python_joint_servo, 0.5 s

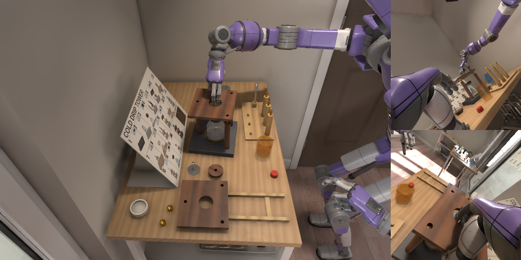R joints 114 25 -66 51 103 -80 -60, 651 -106 196, 4 1 -100, 13 99 1, 60, tips 16 8 125, 23 82 125, 7 83 125, -10 43 56. L joints -15 19 43 121 129 -65 -88, 294 283 95, 58 -53 -62, -46 42 -78, 73, tips 15 -3 125, 24 -91 126, 6 -90 125, -10 -40 66. Torso joints 362. Base. Camera 644 781 827, 9 -73 -68, -100 -7 -5
right.servo_j([1.990, 0.428, -1.150, 0.883, 1.791, -1.405, -1.040])
right.gripper.move(0.060)
right.move_thumb(0.016, 0.008, 0.125)
right.move_index(0.023, 0.082, 0.125)
right.move_middle(0.007, 0.083, 0.125)
right.move_ring(-0.010, 0.043, 0.056)
left.servo_j([-0.266, 0.337, 0.750, 2.120, 2.254, -1.127, -1.534])
left.gripper.move(0.073)
left.move_thumb(0.015, -0.003, 0.125)
left.move_index(0.024, -0.091, 0.126)
left.move_middle(0.006, -0.090, 0.125)
left.move_ring(-0.010, -0.040, 0.066)
torso.move(0.362)
base.move(0.000, 0.000, 0.000)

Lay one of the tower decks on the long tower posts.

right.servo_j([1.949, 0.437, -1.144, 0.900, 1.779, -1.372, -1.057])
right.gripper.move(0.045)
right.move_thumb(0.016, 0.029, 0.123)
right.move_index(0.022, 0.072, 0.125)
right.move_middle(0.006, 0.072, 0.123)
